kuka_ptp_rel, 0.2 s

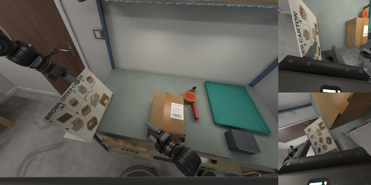R joints 4 36 -78 140 42 -42 -89, 338 -58 1022, 70 60 -39, -32 -22 -92, 99. L joints 108 61 -104 103 -62 19 111, 546 343 1187, 22 -44 -87, -48 -83 29, 48. Torso joints 885. Base. Head 0 49. Camera 128 -2 1578, 65 0 -76, 0 -100 0

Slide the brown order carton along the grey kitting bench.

R: PTP_REL {A1 -10.11, A2 -0.66, A3 3.35, A4 -1.59, A5 7.88, A6 8.51, A7 -17.51}
L: PTP_REL {A1 -1.44, A2 3.71, A3 -1.27, A4 -7.44, A5 0.01, A6 5.16, A7 0.21}
SET_torso({t1 0.9})
